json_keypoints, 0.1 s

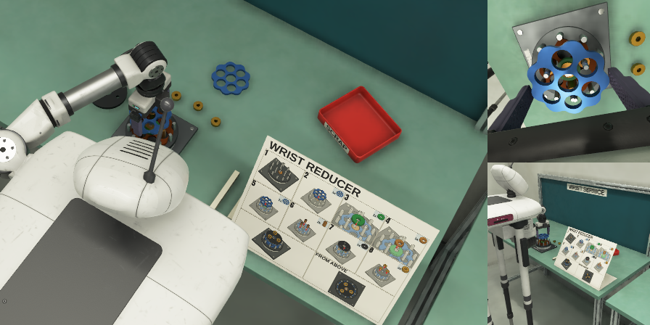R 542 222 113, 0 0 -100, 100 -1 0, 102. Base. Camera -302 -385 1791, 44 18 -88, 50 -86 7
{"arm": {"points": [541.6, 221.9, 233.1, 480.5, 222.4, 113.0, 603.0, 221.6, 113.2]}, "base": [0.0, 0.0, 0.000]}

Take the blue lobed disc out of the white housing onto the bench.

{"arm": {"points": [541.5, 221.8, 242.0, 485.3, 222.2, 122.0, 597.8, 221.5, 122.0]}, "base": [-0.2, 0.1, 0.000]}
